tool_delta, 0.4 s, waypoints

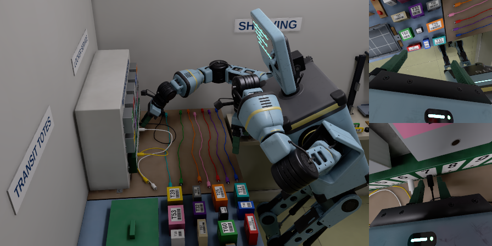R -208 964 1536, -58 81 -4, -6 1 100, 32. L 189 722 1031, 0 100 1, 41 -1 91, 110. Base. Camera 1056, 0 53 85, 100 1 0

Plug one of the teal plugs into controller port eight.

R503496474502499497500 L500500500500500500500
